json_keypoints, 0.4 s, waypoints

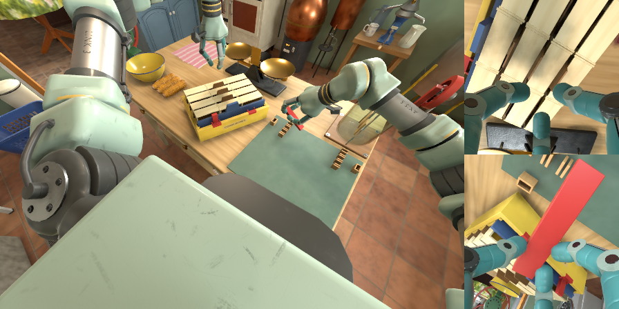R 564 88 984, 19 51 -84, -98 16 -12, 24, tips 0 -24 146, 14 11 144, -14 11 144. L 578 423 1062, 0 -1 -100, -46 89 -1, 27, tips 0 21 147, 19 -11 147, -19 -11 146. Base. Head 32 59. Camera 84 38 1403, 43 27 -86, 53 -85 0
{"right": {"points": [541.2, 25.8, 1084.2, 585.2, 84.0, 986.4, 542.2, 91.2, 981.2], "thumb": [0.0, -24.5, 146.4], "index": [13.9, 11.0, 144.0], "middle": [-13.8, 11.0, 144.2]}, "left": {"points": [577.6, 423.3, 1181.6, 567.0, 443.4, 1061.5, 588.6, 402.0, 1061.8], "thumb": [0.0, 21.1, 146.7], "index": [18.6, -10.7, 146.7], "middle": [-18.6, -10.7, 146.5]}, "base": [0.0, 0.0, 0.000], "head": [0.564, 1.033]}

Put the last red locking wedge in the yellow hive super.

{"right": {"points": [530.0, 80.9, 1048.7, 590.2, 172.0, 996.9, 563.3, 183.4, 993.8], "thumb": [0.0, -15.6, 143.2], "index": [11.3, 6.2, 142.1], "middle": [-10.4, 5.9, 142.2]}, "left": {"points": [577.5, 423.4, 1181.6, 566.9, 443.6, 1061.5, 588.5, 402.1, 1061.8], "thumb": [0.0, 21.2, 146.7], "index": [18.9, -10.3, 146.7], "middle": [-18.7, -10.8, 146.4]}, "head": [0.562, 1.033]}
